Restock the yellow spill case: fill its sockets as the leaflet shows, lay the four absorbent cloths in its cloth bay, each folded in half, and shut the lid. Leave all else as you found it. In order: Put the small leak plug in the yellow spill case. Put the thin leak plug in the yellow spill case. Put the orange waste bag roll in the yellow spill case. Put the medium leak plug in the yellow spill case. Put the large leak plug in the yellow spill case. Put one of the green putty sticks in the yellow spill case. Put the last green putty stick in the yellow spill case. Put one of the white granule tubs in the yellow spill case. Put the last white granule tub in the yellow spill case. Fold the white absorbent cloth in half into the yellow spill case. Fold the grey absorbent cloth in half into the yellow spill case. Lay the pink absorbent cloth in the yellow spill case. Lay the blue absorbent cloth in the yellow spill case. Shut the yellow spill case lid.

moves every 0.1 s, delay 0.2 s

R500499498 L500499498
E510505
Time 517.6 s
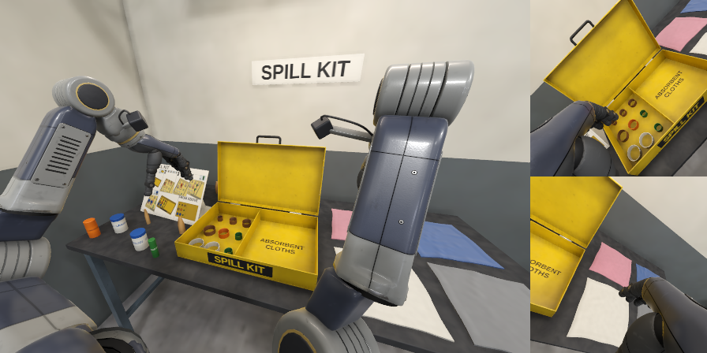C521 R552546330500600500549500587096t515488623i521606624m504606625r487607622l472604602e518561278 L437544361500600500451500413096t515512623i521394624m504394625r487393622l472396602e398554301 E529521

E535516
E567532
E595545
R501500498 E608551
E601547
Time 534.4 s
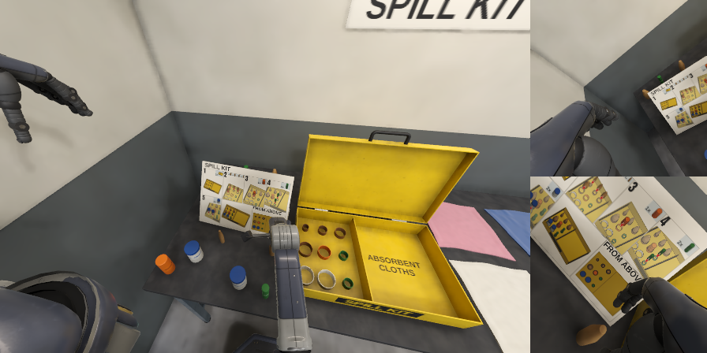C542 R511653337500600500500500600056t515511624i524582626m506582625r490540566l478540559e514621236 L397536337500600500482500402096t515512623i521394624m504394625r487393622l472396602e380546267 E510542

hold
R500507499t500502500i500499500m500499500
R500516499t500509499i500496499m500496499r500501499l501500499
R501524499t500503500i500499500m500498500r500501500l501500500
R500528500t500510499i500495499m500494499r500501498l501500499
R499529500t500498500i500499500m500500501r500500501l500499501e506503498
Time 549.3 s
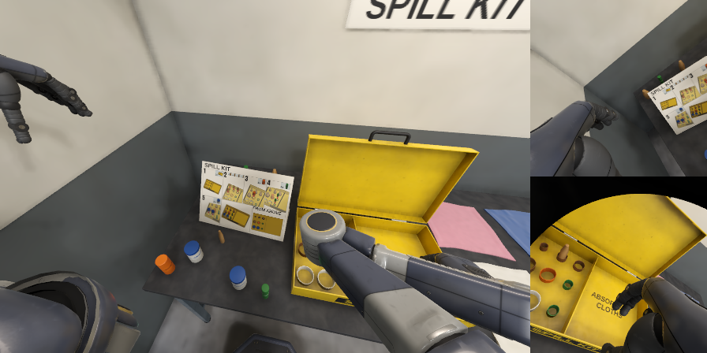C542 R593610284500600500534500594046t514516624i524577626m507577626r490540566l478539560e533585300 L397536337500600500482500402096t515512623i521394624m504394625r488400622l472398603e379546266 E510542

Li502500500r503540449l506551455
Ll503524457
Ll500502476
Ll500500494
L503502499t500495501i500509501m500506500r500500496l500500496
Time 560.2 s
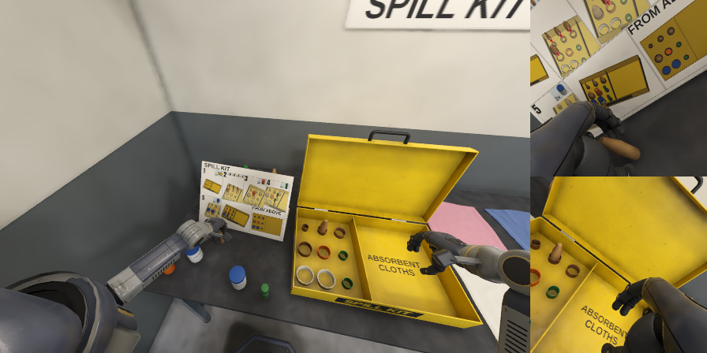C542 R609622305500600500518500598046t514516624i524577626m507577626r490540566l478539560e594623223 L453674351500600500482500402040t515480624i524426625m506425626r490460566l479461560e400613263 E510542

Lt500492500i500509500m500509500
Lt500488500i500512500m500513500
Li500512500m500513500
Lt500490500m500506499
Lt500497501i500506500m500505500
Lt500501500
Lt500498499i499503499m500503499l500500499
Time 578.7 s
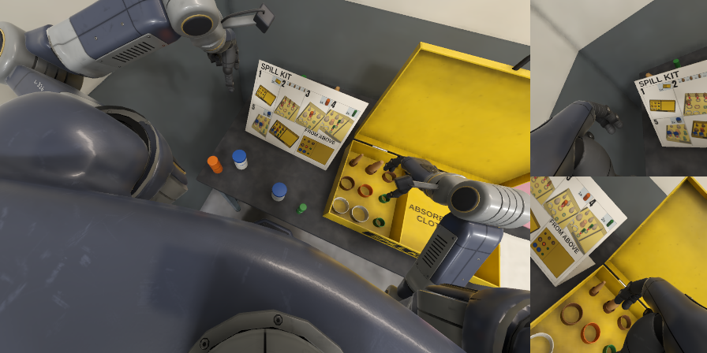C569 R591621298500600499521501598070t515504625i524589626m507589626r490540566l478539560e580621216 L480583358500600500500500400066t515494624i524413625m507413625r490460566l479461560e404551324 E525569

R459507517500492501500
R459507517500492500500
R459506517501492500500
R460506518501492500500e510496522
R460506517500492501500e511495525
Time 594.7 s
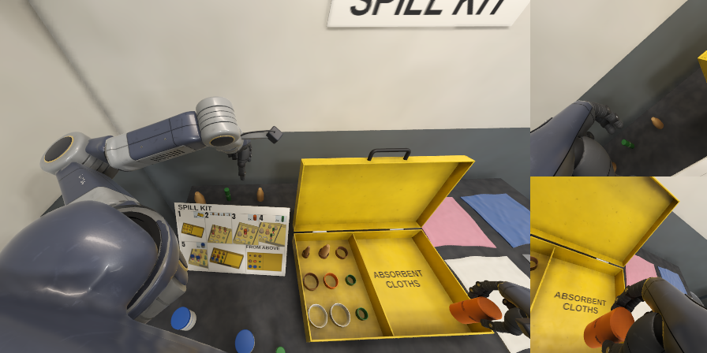C545 R627624268500600500539500592036t515520624i524571625m506570625r490543556l478542551e584623197 L486589352500600500495500400066t515494624i524413625m507413625r490460566l479461560e408557321 E528545

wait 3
Le496486496
Le496474493
Le495470491
Le496476492
hold
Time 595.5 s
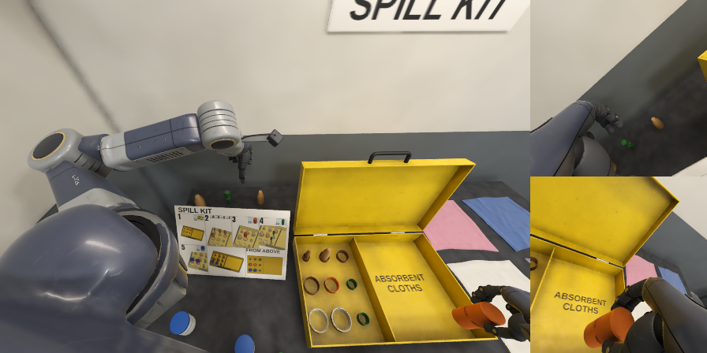C545 R627624267500600500539500592036t515520624i524571625m506570625r490543556l478542551e584623197 L486589351500600500495500400066t515494624i524413625m507413625r490460566l479461560e407548319 E528545

hold
hold
L501503510500496500500t500497500
L503507522500493500500t500498500i500502500m500501500
L505510533500490500500e517499516
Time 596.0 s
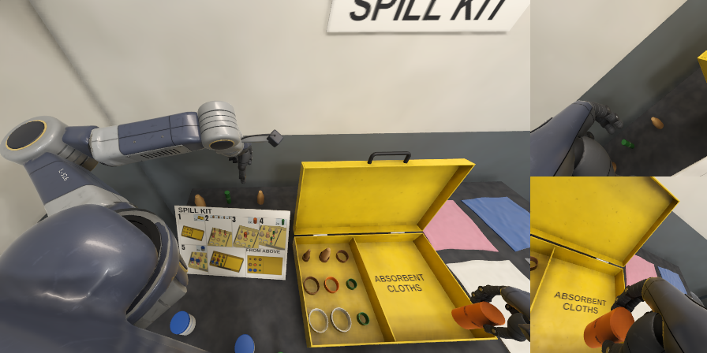C545 R627624268500600500539500592036t515520624i524571625m506570625r490543556l478542551e584623197 L486589352500600500495500400066t515494624i524413625m507413625r490460566l479461560e407546319 E528545

L506511540500487500500e521500519
Rt502516497m500492497 L507511542501486500500m500501500e523502520
L507512541501486500500e526504520
L506512541501486500500e527505519
L505512541501487500500e528508518
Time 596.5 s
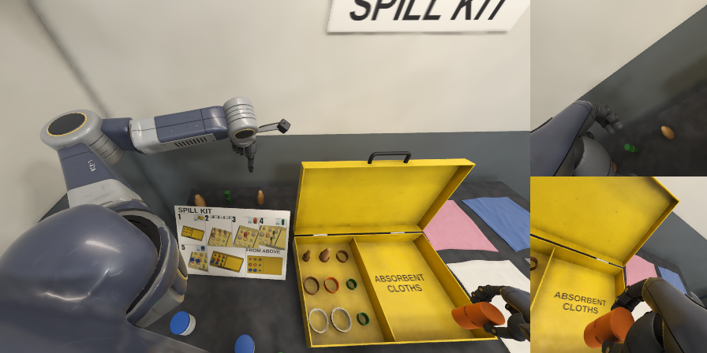C545 R627624268500600500539500592035t516520624i524571625m506570625r490543556l478542551e584623197 L490595372500600499518499402062t515492624i524415625m507414625r490460566l479461560e419547329 E528545

L505515538501488500500e527509516
L505519533501489500500
L505524527501491500500
L504529520501493500500
L502534512501496499500e513517506
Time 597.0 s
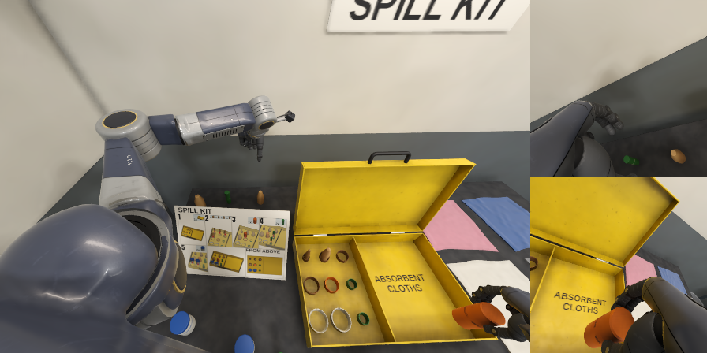C545 R627624267500600500539500592035t516520624i524571625m506570625r490543556l478542551e584623197 L493604394500600499540499408062t515492624i524415625m507415625r490460566l479461560e433552337 E528545

L501539506501498499500e509520503
L500542503e507523502
L500544501e506522501
L500544500
L500545499
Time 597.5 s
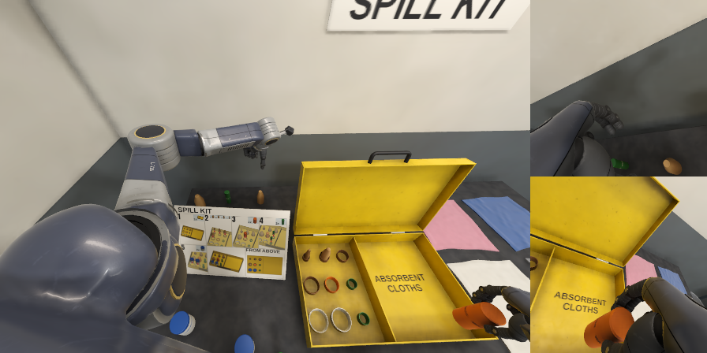C545 R627624267500600500539500592035t516520624i524571625m506570625r490543556l478542551e583624197 L494626399500600500545500411062t515492624i524415625m507415625r490460566l479461560e437564338 E528545

L500544500500500500500e509523499
L500544500e511522499
L500544500e512523498
L500542499e513521498
L500532500
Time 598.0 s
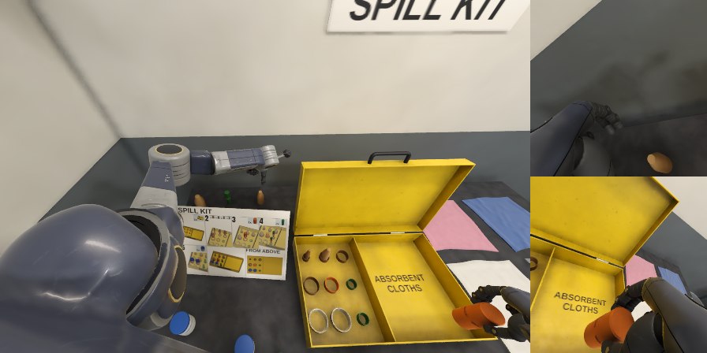C545 R627624267500600500539500592035t516520624i524571625m506570625r490543556l478542551e584623197 L495651400500600499545499411062t515492624i524415625m507415625r490460566l479461560e442576338 E528545

L500521500
L499510499
hold
Rt500515497
hold
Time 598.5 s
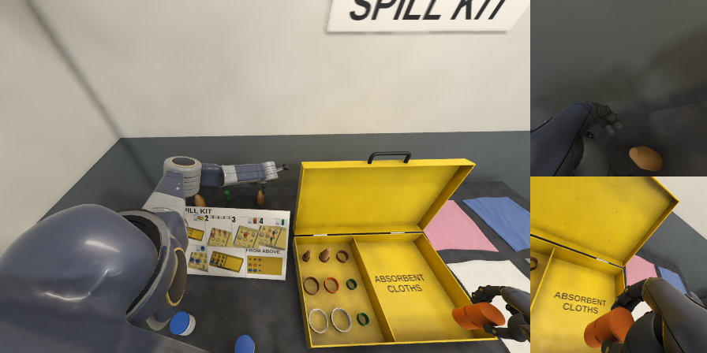C545 R627624267500600500539500592035t516520624i524571625m506570625r490543556l478542551e584623197 L495664400500600500545500411062t515492624i524415625m507415625r490460566l479461560e445582337 E528545

hold
L500499499
L501499499
hold
hold
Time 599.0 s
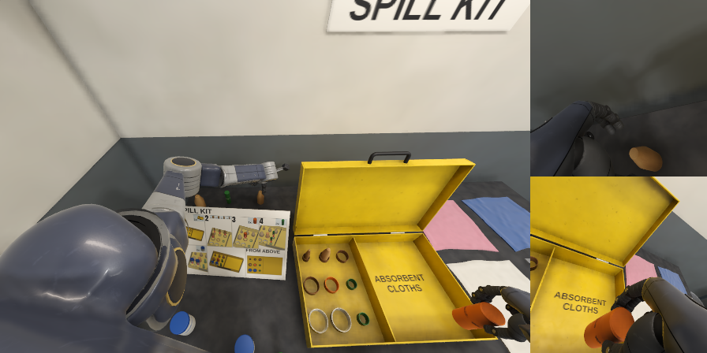C545 R627624267500600500539500592035t515520624i524571625m506570625r490543556l478542551e584623197 L495664400500600500545500411062t515492624i524415625m507415625r490460566l479461560e445582337 E528545

hold
L500507498t500496500i500501500m500501500
L500516498t500492500i500503500m500503500r500500499l500500499
L499523499t500497500i500501500m500501500r499500500l500501500
L499527500t500493500i500504500m500504500r500500499l500500499
L499528499t500502500i500501500m500501500r500500501l500500501e514513497
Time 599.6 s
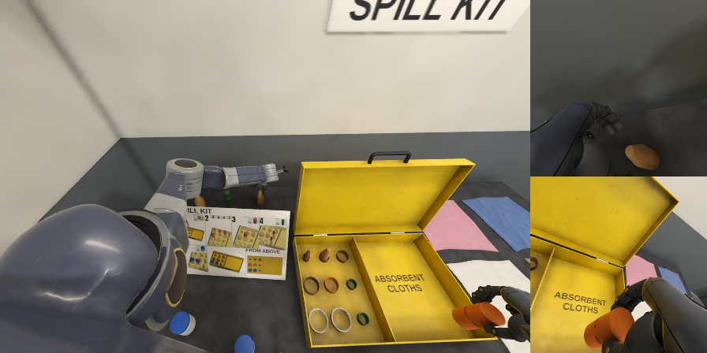C545 R627624267500600500539500592035t515520624i524571625m506570625r490543556l478542551e584623197 L495669400500600500545500411056t515487624i524416625m507416625r490460566l479461559e447586336 E528545

L499527498
L499521499
L499513499
L499506499
hold
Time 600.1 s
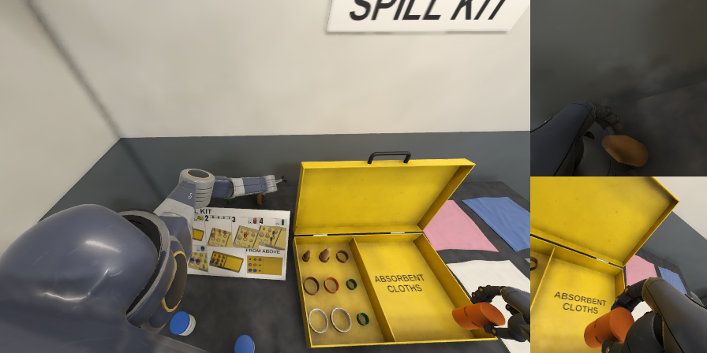C545 R627624267500600500539500592035t515520624i524571625m506570625r490543556l478542551e584623197 L495683400500600499545499411055t515488624i524418625m506418625r490460567l479461560e453592334 E528545

hold
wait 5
Lt500491500i500508500m500508500
Lt500488500i500512500m500512500
Lt500488500i500512500m500512500
Lt500497500i500501500m500504500
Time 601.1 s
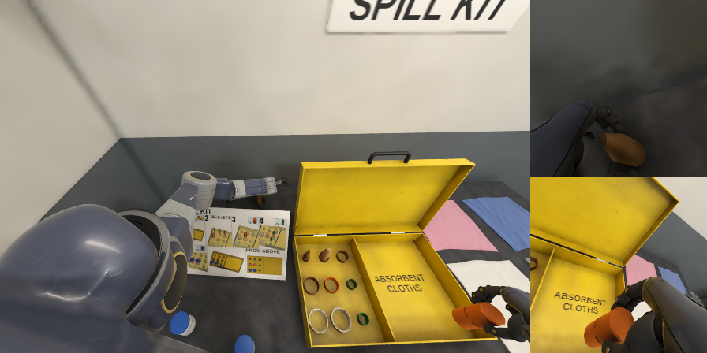C545 R627624267500600500539500592035t515520624i524571625m506570625r490543556l478542551e584623197 L495684400500600500545500411048t515485624i524422626m506421625r490460567l479461560e453592334 E528545

Lt500496499i500502499m500502499r500500499l500500499
Lt501491498i499505498m500503498r500500497l500500497
Lt501484496i499510498m499508497l501500497
Lr500500497
Lt501486497m500507499r500500497l501499498
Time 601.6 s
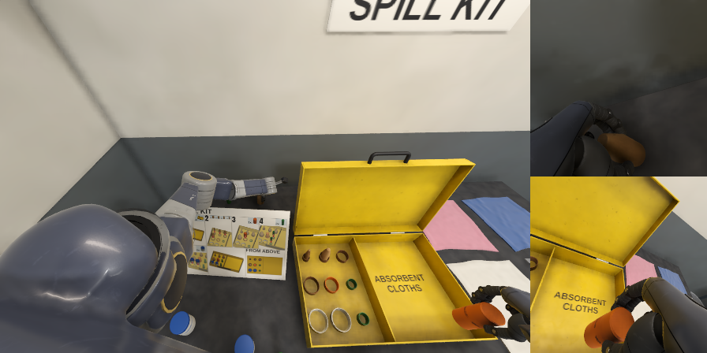C545 R627624267500600500539500592035t515520624i524571625m506570625r490543556l478542551e584623197 L495684400500600500545500411031t515476623i524429625m506430624r490460564l479461558e453592334 E528545

Lr500500497l500500498
Lr500500497l500500498
Lr500500497l500500498
hold
Lr500499497l500499498
hold
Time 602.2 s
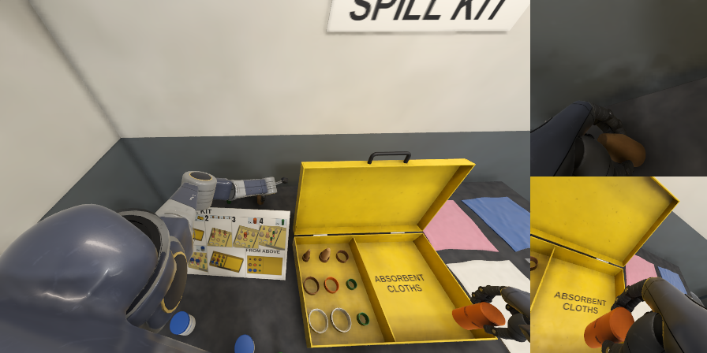C545 R627624267500600500539500592035t515520624i524571625m506570625r490543556l478542551e584623197 L495684400500600500545500411030t515475624i524430625m507430625r490460560l479460554e453593334 E528545

L499490499
L499473499r499499499l500499498
L499458498e483478508
L499451498e483473508
L499448498r500499499e483473506
L499448498e487474506
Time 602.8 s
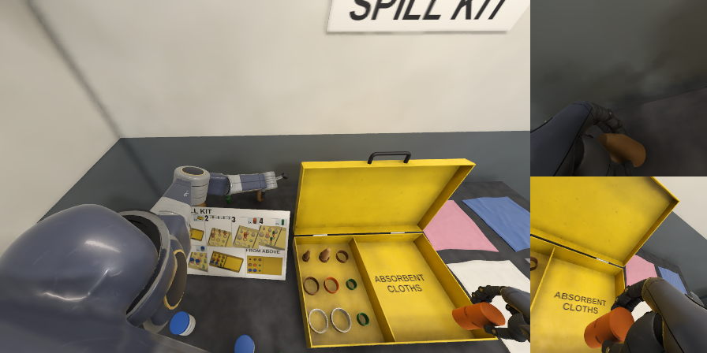C545 R627624267500600500539500592035t515520624i524571625m506570625r490543556l478542551e584623197 L495671400500600500545500411030t515475624i524430625m507430625r490459557l478458551e446584336 E528545

L499448497e487474504
L500448498e489473503
L500448498e493474503
L500448498e494475502
L499448498e494474501
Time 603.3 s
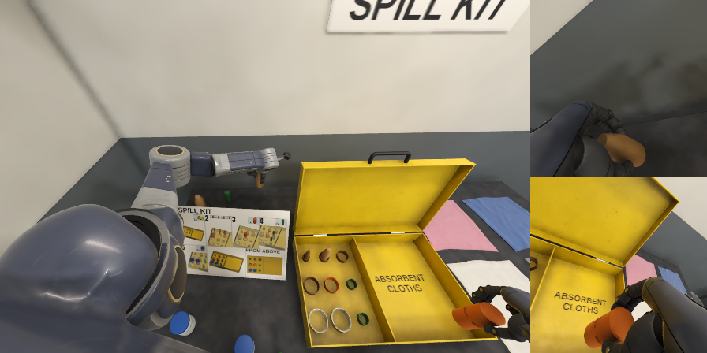C545 R627624267500600500539500592035t515520624i524571625m506570625r490543556l478542551e584623197 L495642399500600500545500411030t515475624i524430625m507430625r490458556l478458551e439569338 E528545

L499449498e497474501
L500451495e496477500
L500456490500501500500e495479498
L501465482500503500500e493483497
L502476471500505500500e489487495
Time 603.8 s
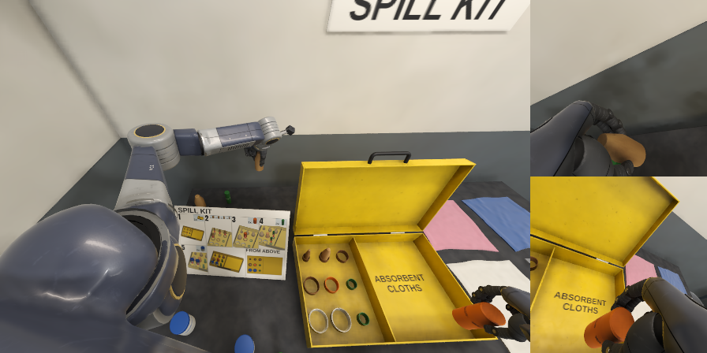C545 R627625267500600500539500592035t515520624i524571625m506570625r490543556l478542551e583624197 L495615397500600500545500411030t515475624i524430625m507430625r490458556l478458551e435556338 E528545

L503486461500507500500e487491494
L504494454500508500500e487497494
L505498450499509500500e490498495
Rt502516497m499493498 L505500448499510500500e491497495
L505500448500510500500
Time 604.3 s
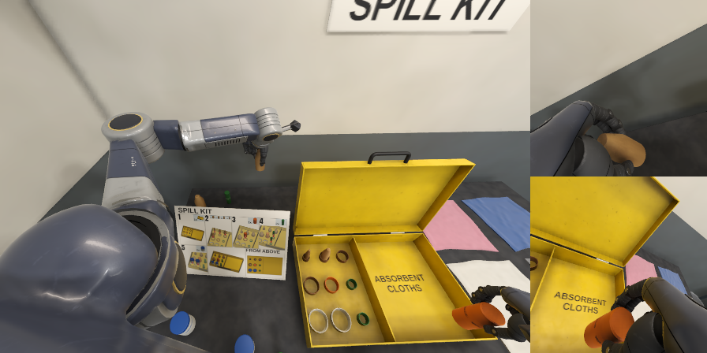C545 R627624267500600500539500592035t515520624i524571625m506570625r490543556l478542551e584623197 L497605378500600501533500406030t515475624i524430625m507430625r490458556l478458551e428551335 E528545

L505500448499509500500
L505500448499509500500e501499500
L505501448499509500500e505497502
L506500448499509500500e512496505
L507500449500509500500e518486507
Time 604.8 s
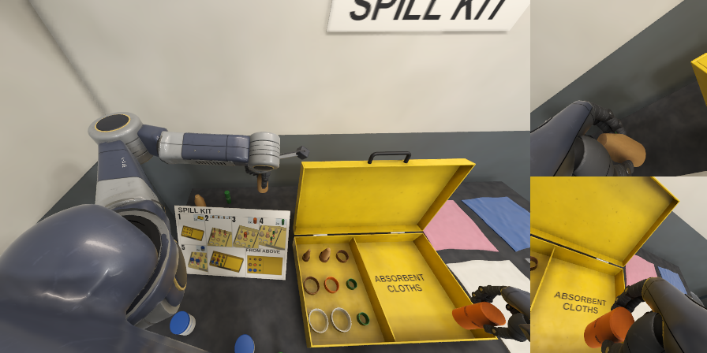C545 R627624267500600500540500592035t516520624i524571625m506570625r490543556l478542551e584623197 L500605350500600501516501401030t515475624i524430625m507430625r490458556l478458551e427549334 E528545

L511504454499510500500e527485508
L517509461499510500500e533486511
L525515471499510500500e543490511
L533520482499510500500e546502511
L539524489499510500500e545513510
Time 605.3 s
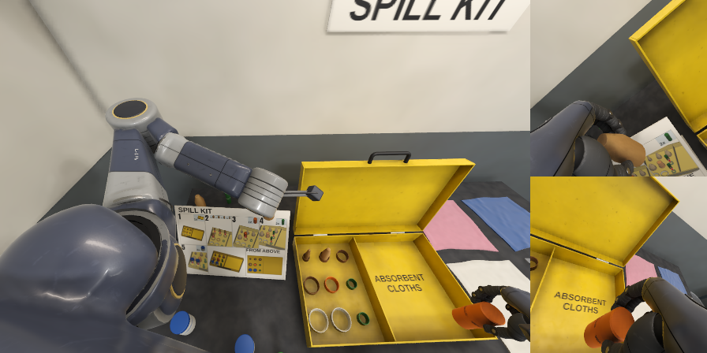C545 R627624268500600500539500592035t516520624i524571625m506570625r490543556l478542551e584623197 L505607327500600500499500400030t515475624i524430625m507430625r490458556l478458551e438544338 E528545

Rt500516497i499492498 L541526492500511499500e543517506
L541527493500511499500e540517503
L541527492500510500500e539521501
L541526493500510500500e534527499
L542527493500511499500e532524497
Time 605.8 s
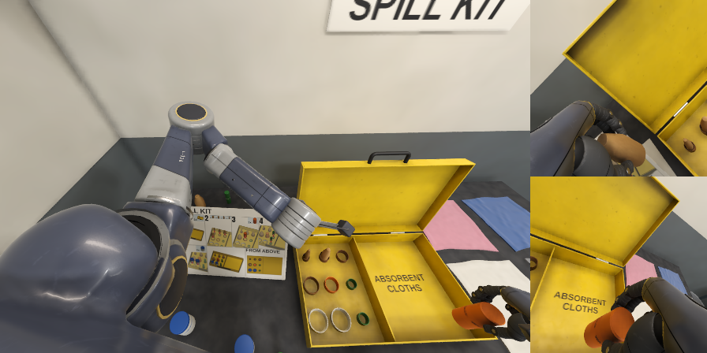C545 R627624267500600500539500592035t515520624i524571625m505570625r490543556l478542551e583623197 L529623320500600500478500403030t515475624i524430625m507430625r490458556l478458551e467552342 E528545

L542527494500511499500e531517494
L542526494500510499500e529517493
L542524497500509499500e528516491
L542523501501509499500e526515490
L543520506500508499500e525512489
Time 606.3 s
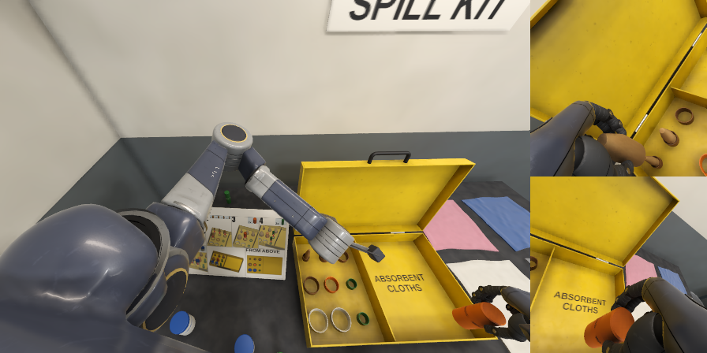C545 R627624267500600500539500592035t515520624i524571625m505570625r490543556l478542551e583623197 L552638317499600499459499409030t515475624i524430625m507430625r490458556l478458551e485563338 E528545

L543517511500507499500
L541517515500505499500
L537520515500504499500
L528526512500503499500e516517487
L518534509500502498500e513520487
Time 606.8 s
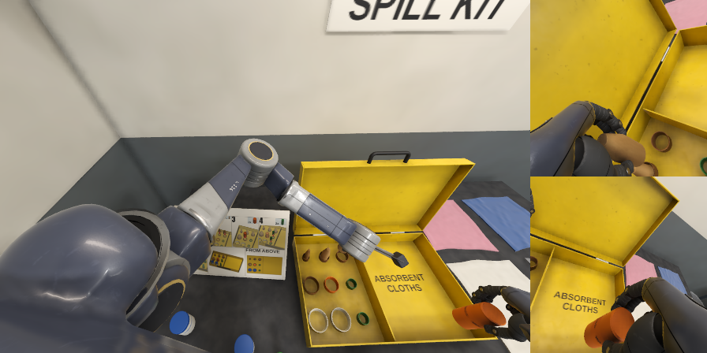C545 R627624267500600500540500592035t515520624i524571625m505570625r490543556l478542551e583623197 L574648321499600500448499415030t515475624i524430625m507430625r490458556l478458551e495568333 E528545

L509537506e509521488
L502534503e507520489
L500523502
L499509501
hold
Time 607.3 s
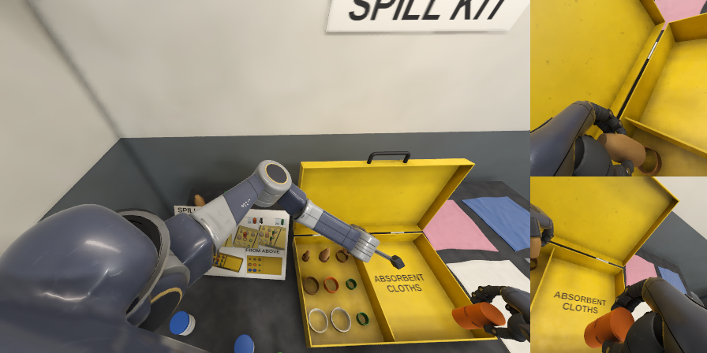C545 R627624267500600500539500592035t515520624i524571625m505570625r490543556l478542551e583623197 L584668325500600499445499417030t515475624i524430625m507430625r490458556l478458551e503580325 E528545

hold
hold
L498499500
hold
L498499500
L498499500
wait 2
L498501500
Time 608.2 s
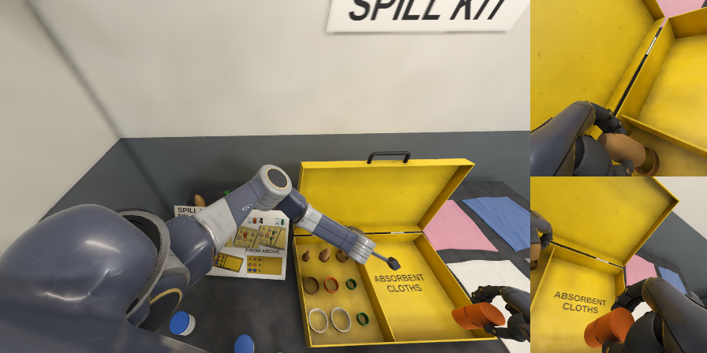C545 R627624267500600500539500592035t515520624i524571625m505570625r490543556l478542551e583623197 L584669325500600500445500416030t515475624i524430625m507430625r490458556l478458551e502581325 E528545

L498503500
L497504499
L497505499
L497505499
L497504499
L498504500500500499500
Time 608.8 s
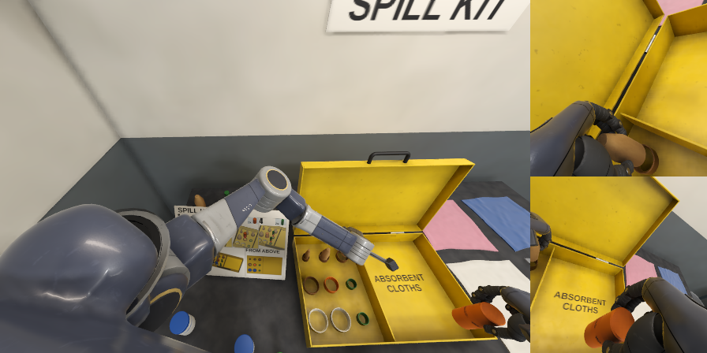C545 R627624267500600500539500592035t515520624i524571625m505570625r490543556l478542551e583623197 L583672325500600500445500416030t515475624i524430625m507430625r490458556l478458551e502582325 E528545

L498505500
L497505499
L498505499
L498504500
L498504500
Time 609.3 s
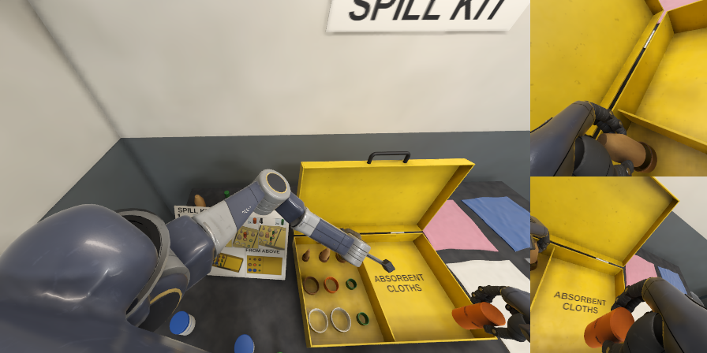C545 R627624267500600500539500592035t515520624i524571625m505570625r490543556l478542551e583623197 L583675325501600500445500416030t515475624i524430625m507430625r490458556l478458551e502584324 E528545

L498505500500500499500
L498505499
L498504499t502486497r500499499
L499504499
L499505499
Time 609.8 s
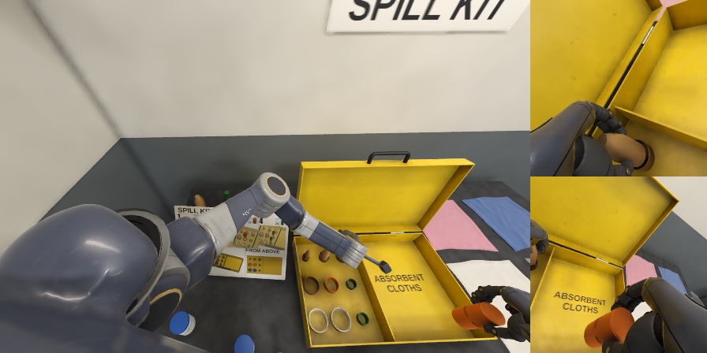C545 R627624267500600500539500592035t515520624i524571625m505570625r490543556l478542551e583623197 L582678325502600499445500416030t515475624i524430625m507430625r490458556l478458551e502586323 E528545

L499505500e504501497
L499504500
L499504500
L498505499
L498505499
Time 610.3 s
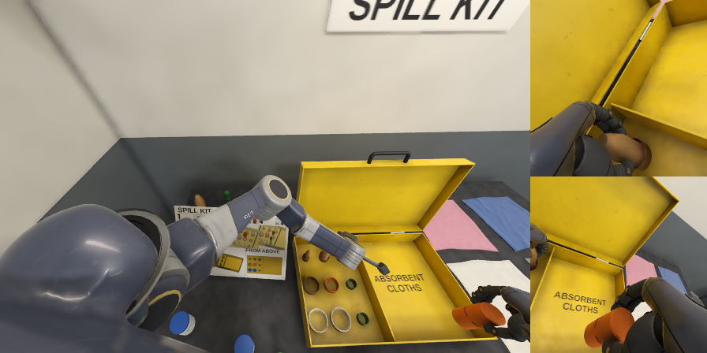C545 R627624267500600500539500592035t515520624i524571625m505570625r490543556l478542551e583623197 L583681325502600499445500416030t516475624i524430625m507430625r490457556l478458551e503587322 E528545

L498505499
L499504500
L499499500
hold
hold
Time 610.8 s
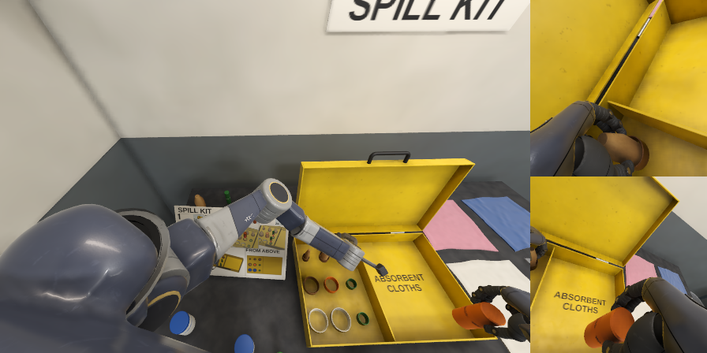C545 R627624268500600500539500592035t515520624i524571625m505570625r490543556l478542551e584623197 L583683325502600499445501416030t515475624i524430625m507431625r490457556l478458551e503589321 E528545

hold
hold
hold
Lt501487497i499507499
Lt500494499i500503500m500503499
Lt500501500i500499500m500499500
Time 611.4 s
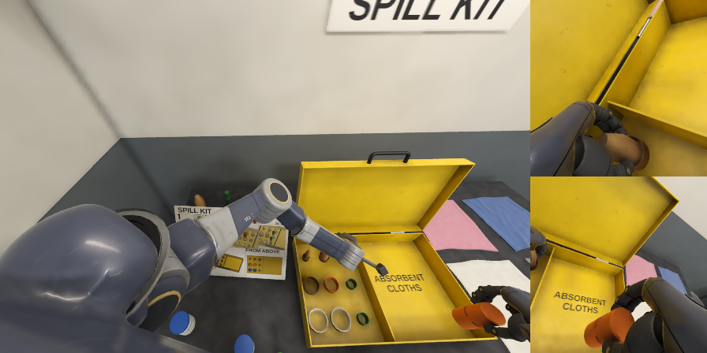C545 R627624267500600500539500592035t515520624i524571625m505570625r490543556l478542551e583623197 L583682325502600499445500416031t515476624i524429625m507430625r490457556l478458551e503589321 E528545

Lt500502500i500498500m500498500
Lt500503500i500497500m500497500
Lt500504500i500496500m500496500
Lt500507500i500494500m500493500r500501502l500501501
Lr500502506l501502505
Lr500501504l500501504
Lr500502504l500501503
Lr500501505l500500502
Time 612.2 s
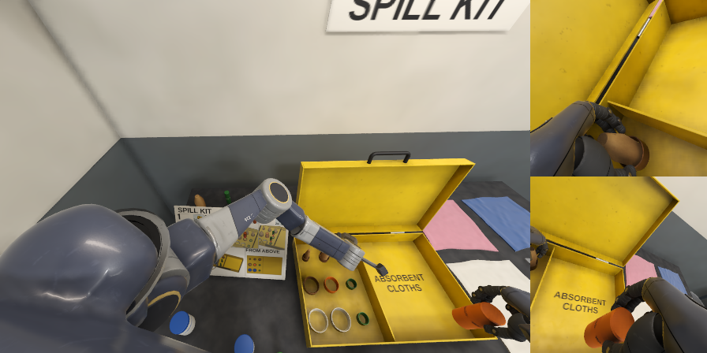C545 R627624267500600500539500592035t515520624i524571625m505570625r490543556l478542551e583623197 L583683325502600499445500416046t515484624i524422625m507422625r490459559l478460554e503589321 E528545

hold
Lr500499503
Lr500500502l500500502
hold
L498499499r500500501
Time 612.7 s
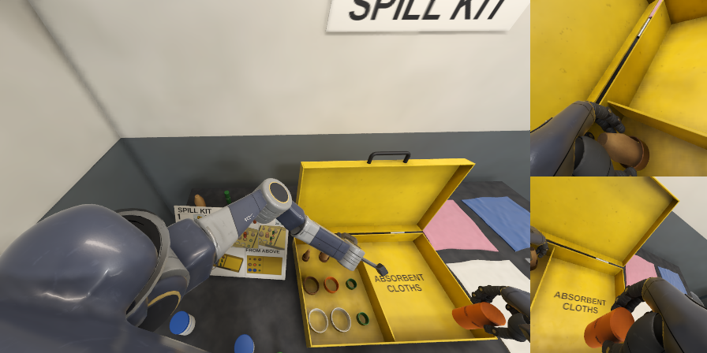C545 R627624267500600500539500592035t515520624i524571625m505570625r490543556l478542551e583623197 L583683325502600499445500416048t515485624i524422625m507422625r490460566l478460558e503589321 E528545

L498486499l501500501
L498468499l501500501
L498455499e494474516
L496449498500499500500t500502500i500498500m500498500e494470516
L488450497500496501500t500510500i500490500m500490500l500501501e492472515
L480454494500494501500t500512500i500488500m500488500e489475514
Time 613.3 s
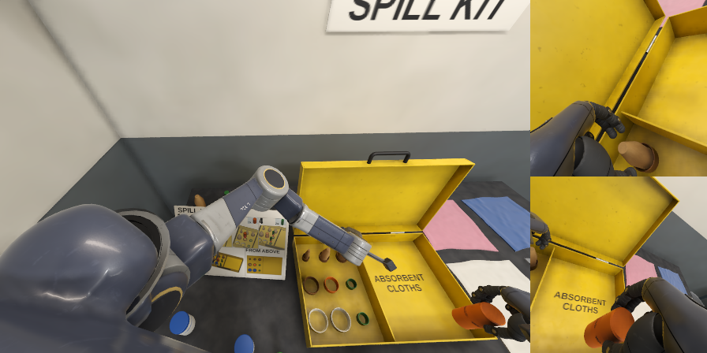C545 R627624267500600500539500592035t515520624i524571625m505570625r490543556l478542551e583623197 L582665325502600500446501416048t515485624i524422625m507421625r490460566l479460559e500579328 E528545

L471458492499491501500e484479514
L463462491499488501500e484481512
L460464490500486501500e484481511
L458465490500485501500
L458466491500485501500
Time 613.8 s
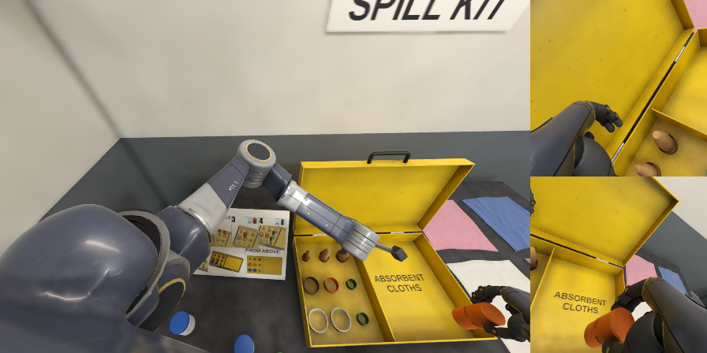C545 R627624267500600500539500592035t515520624i524571625m505570625r490543556l478542551e583623197 L566642321501600500463500407072t515497624i524410625m507409625r490460566l479461560e491566335 E528545

L458467491500486501500
L455470494500485501500e482488507
L452475498499485501500e478487507
L450481501499485501500e476479506
L448485505500484501500e474466505
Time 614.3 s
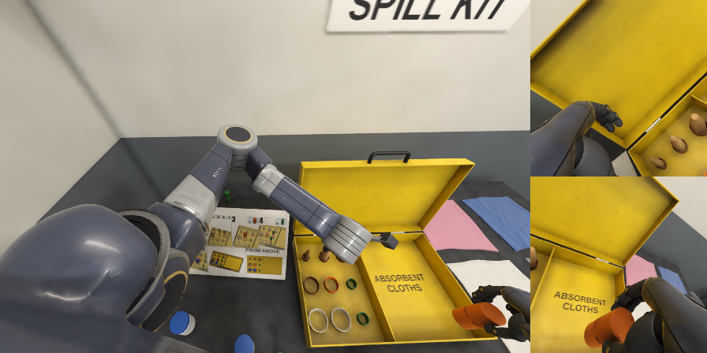C545 R627624267500600500539500592035t515520624i524571625m505570625r490543556l478542551e584623197 L545626318501600500487501401072t515497624i524410625m507409625r490460566l479461560e483561339 E528545

L446487507500483501500e470464503
L446487507499483501500e467466499
L446488507499484501500e459473499
L446488507500484500500e455484497
L446488507500483500500e450489495
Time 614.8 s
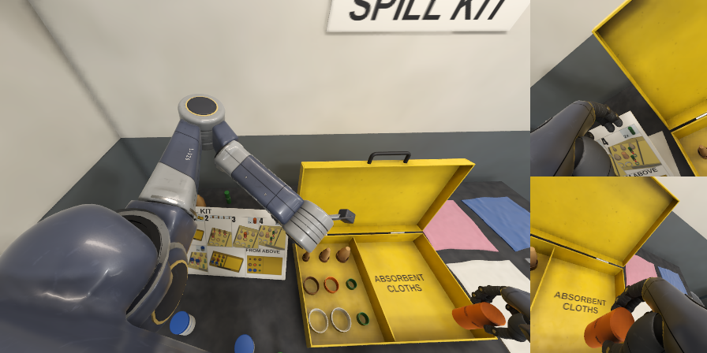C545 R627624267500600500539500592035t515520624i524571625m505570625r490543556l478542551e583623197 L514617321500600500520500402072t515497624i524410625m507409625r490460566l479461560e462542341 E528545

L446488508500483501500e446496492
L448489511500484501500e440510488
L451492515500485500500e436518482
L454496522500485500500e439513475
L456498529500484501500e447503470
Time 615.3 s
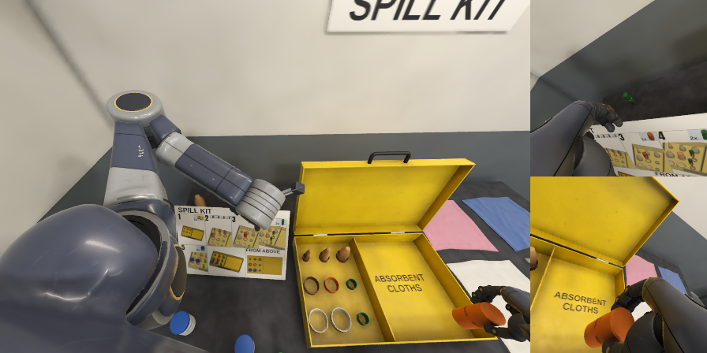C545 R627624267500600500539500592035t515520624i524571625m505570625r490543556l478542551e584623197 L485611328501600500549500413072t515497624i524410625m507409625r490460566l479461560e430543335 E528545

L459500533500484501500e457496469
L461501535500485500500e465497470
L461501536500485500500e473499474
L460502536501485500500e481499479
L460502536501485501500e485499484
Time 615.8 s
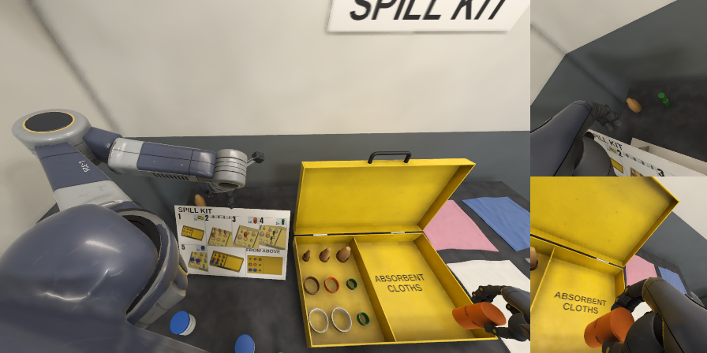C545 R627624268500600500539500592035t515520624i524571625m505570625r490543556l478542551e584623197 L463611347500600499572499431072t515497624i524410625m507409625r490460566l479461560e407543318 E528545

L460502536501485501500e490502489
L460502536501485500500e494503493
L461502536500485500500e496504497
L461501536500485500500e501503502
L461501536501485500500
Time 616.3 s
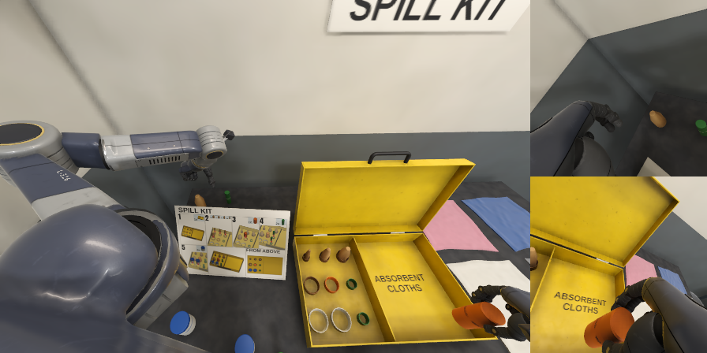C545 R627624268500600500539500592035t515520624i524571625m505570625r490543556l478542551e584623197 L440613367500600499589499455072t515497624i524410625m507409625r490460566l479461560e402545312 E528545

L462502535501485501500
L463505534501486501500e508508512
L469512529501488500500e509511513
L477522523501491500500e509522514
L486535515501495501500
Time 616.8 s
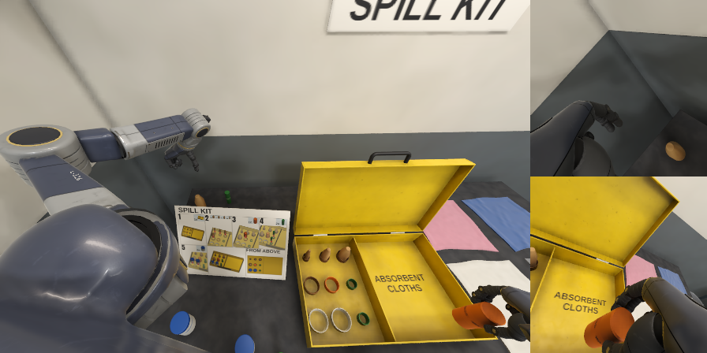C545 R627624267500600500539500592035t515520624i524571625m505570625r490543556l478542551e584623197 L420616386501600499598499481072t515497624i524410625m507409625r490460566l479461560e405549316 E528545

L494545508501498501500
L498551503
L499553502e510528508
L499553502e512527508
L499553502e513530506
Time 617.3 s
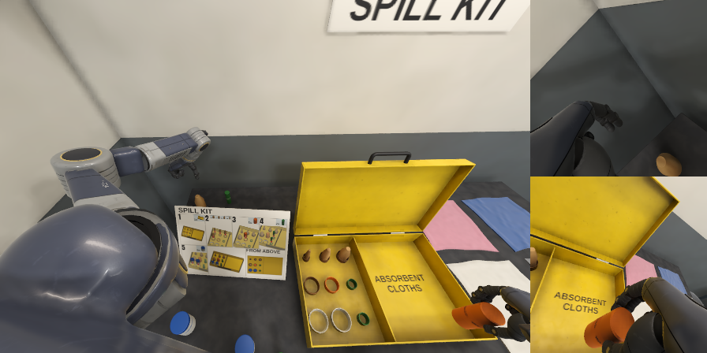C545 R627624267500600500539500592035t515520624i524571625m505570625r490543556l478542551e584623197 L415639392500600499599500486072t515497624i524410625m507409625r490460566l479461560e408562320 E528545

L499547502e515528507
L499537501
L500521500
L500507499
hold
